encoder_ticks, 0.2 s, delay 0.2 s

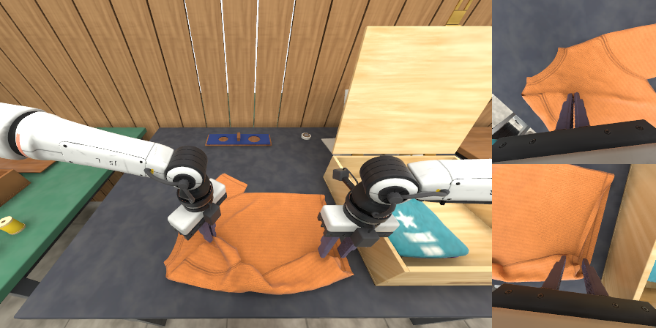R joints 109 57 -121 132 -89 73 -108, 317 -224 833, -5 0 -100, 0 -100 0, 40. L joints 105 29 -116 119 -86 68 -37, 361 101 830, 0 0 -100, 84 -54 0, 4. Torso joints 310. Base. Head 0 42. Camera 154 0 1285, 74 0 -67, 0 -100 0
3287,2692,674,3551,1032,2880,825,40,3248,2381,732,3400,1067,2822,1628,4,310,0,0,2048,2047,2527

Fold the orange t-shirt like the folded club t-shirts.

3272,2683,649,3546,1002,2853,832,40,3246,2381,730,3400,1064,2820,1629,1,311,0,0,2048,2049,2527
